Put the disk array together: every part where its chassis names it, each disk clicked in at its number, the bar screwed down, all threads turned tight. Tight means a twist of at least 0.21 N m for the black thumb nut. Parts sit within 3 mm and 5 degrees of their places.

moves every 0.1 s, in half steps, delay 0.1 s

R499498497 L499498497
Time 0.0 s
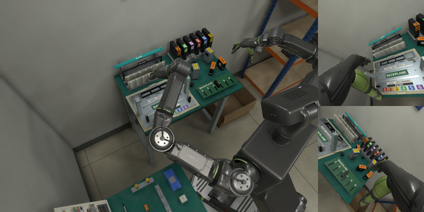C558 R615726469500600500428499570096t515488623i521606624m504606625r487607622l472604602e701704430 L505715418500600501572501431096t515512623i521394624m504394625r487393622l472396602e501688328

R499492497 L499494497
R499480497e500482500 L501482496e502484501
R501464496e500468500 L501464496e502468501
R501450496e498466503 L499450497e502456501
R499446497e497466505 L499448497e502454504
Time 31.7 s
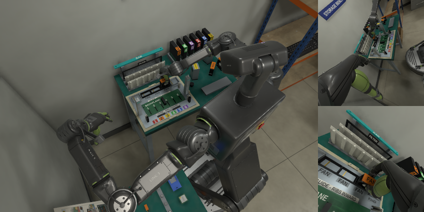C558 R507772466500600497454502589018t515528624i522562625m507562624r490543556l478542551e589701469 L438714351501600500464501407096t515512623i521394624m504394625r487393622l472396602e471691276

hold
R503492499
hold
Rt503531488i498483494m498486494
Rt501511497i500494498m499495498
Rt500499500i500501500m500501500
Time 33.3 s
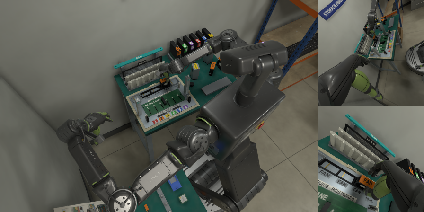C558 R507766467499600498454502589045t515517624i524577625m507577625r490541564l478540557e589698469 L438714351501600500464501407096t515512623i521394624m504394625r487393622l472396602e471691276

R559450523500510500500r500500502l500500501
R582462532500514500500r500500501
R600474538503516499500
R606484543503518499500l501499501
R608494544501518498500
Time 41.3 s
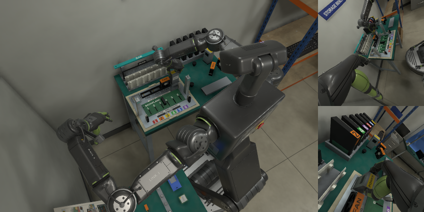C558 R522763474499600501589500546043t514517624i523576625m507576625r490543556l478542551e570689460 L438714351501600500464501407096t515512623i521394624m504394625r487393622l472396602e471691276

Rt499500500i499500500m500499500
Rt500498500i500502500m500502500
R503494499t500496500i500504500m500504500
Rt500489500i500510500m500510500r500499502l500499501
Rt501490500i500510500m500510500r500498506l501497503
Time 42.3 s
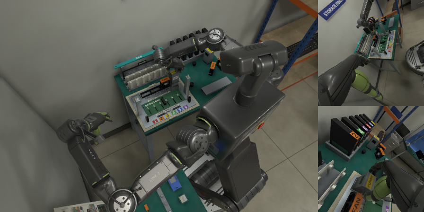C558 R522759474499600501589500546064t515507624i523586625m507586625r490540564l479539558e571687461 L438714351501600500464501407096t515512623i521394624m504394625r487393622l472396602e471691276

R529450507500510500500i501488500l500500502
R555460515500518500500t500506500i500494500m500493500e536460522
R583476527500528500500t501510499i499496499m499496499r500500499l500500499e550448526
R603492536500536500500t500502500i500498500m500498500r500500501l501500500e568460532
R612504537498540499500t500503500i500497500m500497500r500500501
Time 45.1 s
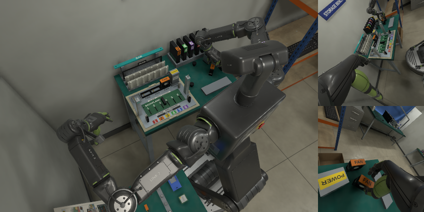C558 R586770495499600500594501466032t515523625i524571625m506570626r490540566l479539560e620687475 L438714351501600500464501407096t515512623i521394624m504394625r487393622l472396602e471691276

R503520499t500505500i500495500m500494500
Rt500505500i500495500m500494500
Rt500500499i500495500m500497500
Rt500502499i500499500m500498499
Rt501513496i499496498m500494497r500500499l500500499
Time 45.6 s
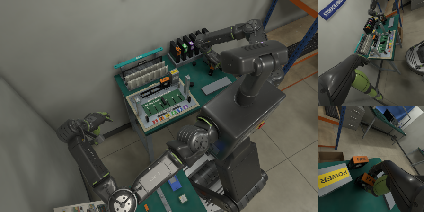C558 R586774495499600501594501466023t515526625i524564626m506564626r490540566l479539560e619688475 L438714351501600500464501407096t515512623i521394624m504394625r487393622l472396602e471691276

Rt502524493i498492497m499490495r500500497l501500497
Rt503530489i498487496m499486494
Rt502528490r500500497l501501497
R501494498r500500497l501501497
R500474500500498500500r500500497
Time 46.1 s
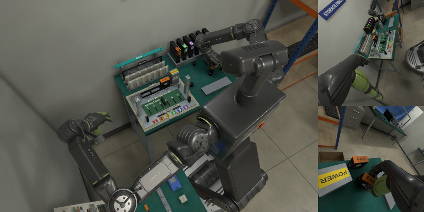C558 R586774495499600501594501466019t515530624i524564625m506564625r490540562l479539556e619688475 L438714351501600500464501407096t515512623i521394624m504394625r487393622l472396602e471691276

R494448498500494500500r500500497l500500498
R473426489500480500500
R453414480500464500500r500501497l500500498
R436420473500450500500
R428436468500444500500
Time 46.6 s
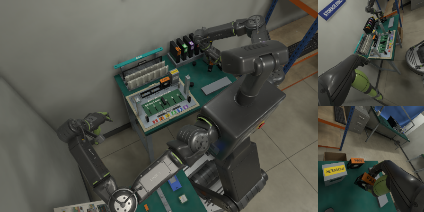C558 R581760493499600500598501481019t515530624i524564625m506564625r490540559l479540553e619681475 L438714351501600500464500407096t515512623i521394624m504394625r487393622l472396602e471691276

R425452468500444500500r499501499l500501499
R426460470500444500500
R426466470500442500500
R426472470500442500500r500501499l500501499
R426476470500442500500e444476486
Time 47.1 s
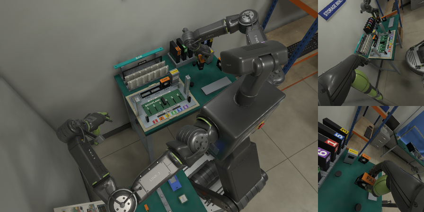C558 R558747484500600500593500538019t515530624i524564625m506564625r490542557l478541552e603672473 L438714351501600500464501407096t515512623i521394624m504394625r487393622l472396602e471691276

R426478470500444500500
R426480470500444500500
R426486470500444500500
R428488468500442500500
R428490468499442502500
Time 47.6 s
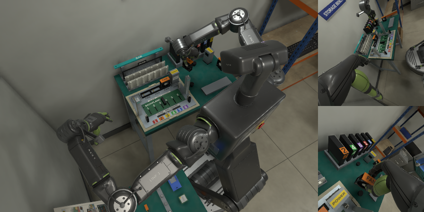C558 R538742476501600500561499579019t515530624i524564625m506564625r490542556l478542551e590668469 L438714351501600500464501407096t515512623i521394624m504394625r487393622l472396602e471691276

R426492470499444502500
R426494470500444500500
R426498470500442500500
R426502470501442503500
R428506468501444503500
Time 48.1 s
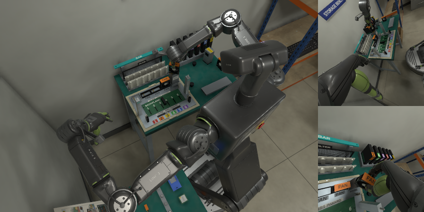C558 R519741469502600500517499599019t515530624i524564625m506564625r490542556l478542551e583667465 L438714351501600500464501407096t515512623i521394624m504394625r487393622l472396602e471691276

R429510469499444502500
R428518471499444502500
R430528472501446503500
R440542474501452503500
R456554480500464500500
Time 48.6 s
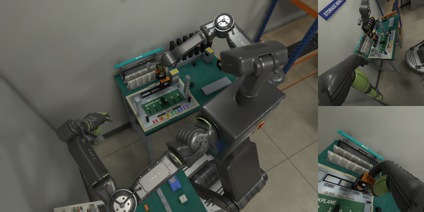C558 R497747460501600501461499592019t515530624i524564625m506564625r490542556l478542551e574672461 L438714351501600500464501407096t515512623i521394624m504394625r487393622l472396602e471691276

R478564490499480502500
R495566497
R503560499
R504548501
R504528501502500501500
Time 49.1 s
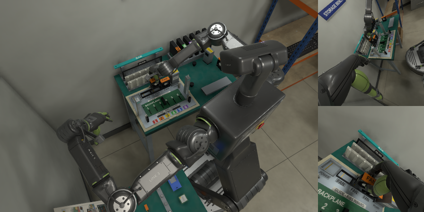C558 R492762458500600501449499586019t515530624i524564625m506564625r490542556l478542551e570681460 L438714351501600500464501407096t515512623i521394624m504394625r487393622l472396602e471691276

R503508499
hold
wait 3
R504496501
hold
R504496501
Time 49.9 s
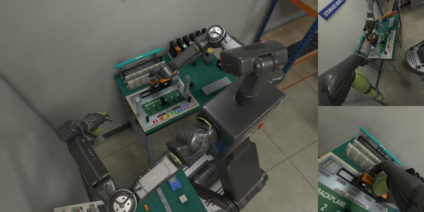C558 R492766458500600502449499586019t515530624i524564625m506564625r490542556l478542551e570684460 L438714351501600500464501407096t515512623i521394624m504394625r487393622l472396602e471691276

hold
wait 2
R502498501499502502500
R502502501499504502500
R502508501499504502500
R503512499
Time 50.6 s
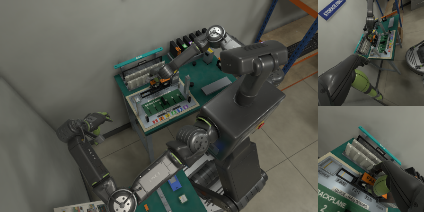C558 R492767459499600501451499587019t515530624i524564625m506564625r490542556l478542551e570684460 L438714351501600500464501407096t515512623i521394624m504394625r487393622l472396602e471691276

R503516499
R503516499
R503516499
R503514499
R503508499
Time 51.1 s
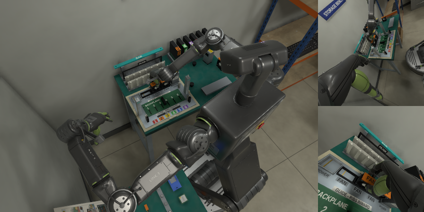C558 R492771459499600501451499587019t515530624i524564625m506564625r490542556l478542551e569687459 L438714351501600500464501407096t515512623i521394624m504394625r487393622l472396602e471691276

hold
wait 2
R503508499t503536484i497482493m499482492r500501500
R504514498t504538482i497480492m499481491
R504520498t504539481
R506526499500500500500
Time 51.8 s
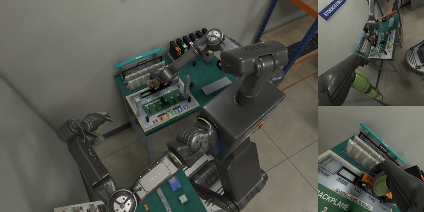C558 R492772459499600501451498587018t515530624i523564625m506563625r490543556l478542551e569688459 L438714351501600500464501407096t515512623i521394624m504394625r487393622l472396602e471691276

R506530499t505539481m499480491
R506536499
R504536501
R504538501
hold
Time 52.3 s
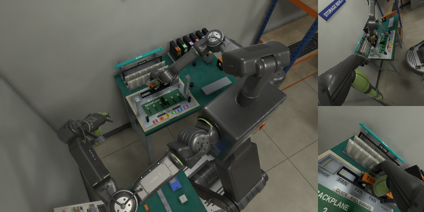C558 R492772459497600502451497587018t515530624i523563625m507563625r490543556l478542551e568689459 L439714350500600501464501407096t515512623i521394624m504394625r487393622l472396602e471691276

R506536499
R506522499
R504508501
R504500501
R506492499
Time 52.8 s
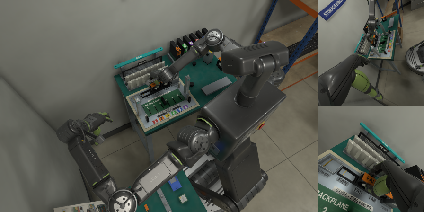C558 R492772459499600501451498587018t515529624i523563625m507563625r490543556l478542551e569688459 L438714351501600500464501407096t515512623i521394624m504394625r487393622l472396602e471691276

R504492498
hold
hold
hold
Rt503531487i498486495m498485493
Rt501511497i499495499m499495498
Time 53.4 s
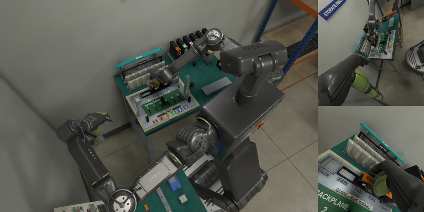C558 R492772458499600501451498587019t515529624i524564625m506564626r490543556l478542551e569688459 L438714351501600500464501407096t515512623i521394624m504394625r487393622l472396602e471691276

Rt500499500i500501500m500501500
Rt500497500i500503500m501503500
Rt500495500i500504500m501504500
Rt500490500i500510500m500509499r500498503l500499504
Rt500493500i500508500m500507499r500499503l500499503
Ri500503500r500498506l501498506
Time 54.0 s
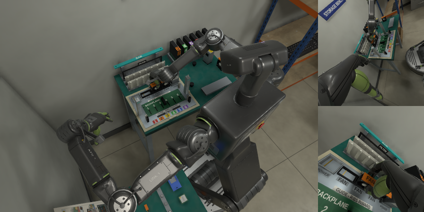C558 R492771458499600501451498587038t515520624i524574625m507573625r490542559l478541554e569687459 L438714351501600500464501407096t515512623i521394624m504394625r487393622l472396602e471691276

R503496502r500500504l500499503
R504476501r500500504l500500503
R506454502t500501500r500500502l500500502
R517436507500506500500r500500502
R534430514500514500500
